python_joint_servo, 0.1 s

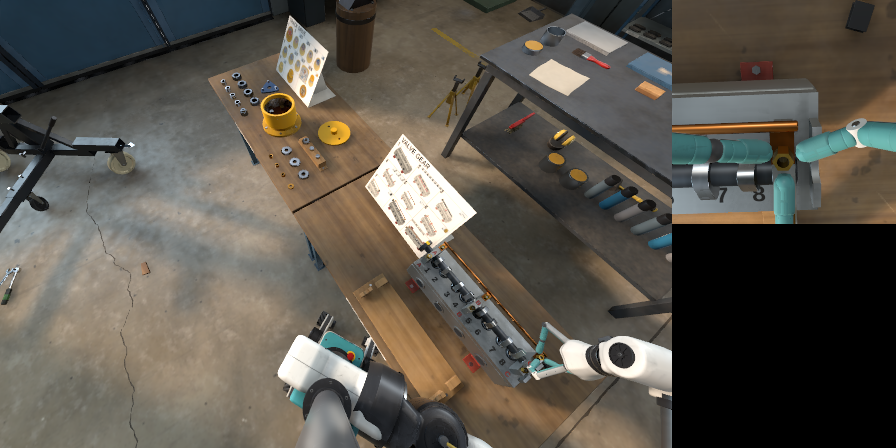R joints 90 102 -77 110 -86 99 -19, 333 -506 174, 0 1 -100, -89 -46 0, 20, tips 0 -16 167, 14 8 168, -14 8 167. Torso joints 311. Base. Camera 86 17 1016, 39 21 -89, 46 -89 -1
arm.servo_j([1.578, 1.781, -1.339, 1.917, -1.499, 1.733, -0.330])
arm.gripper.move(0.020)
arm.move_thumb(0.000, -0.016, 0.167)
arm.move_index(0.014, 0.008, 0.168)
arm.move_middle(-0.014, 0.008, 0.167)
torso.move(0.311)
base.move(0.000, 0.000, 0.000)

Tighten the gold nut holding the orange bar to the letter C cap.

arm.servo_j([1.556, 1.778, -1.322, 1.915, -1.499, 1.731, -0.993])
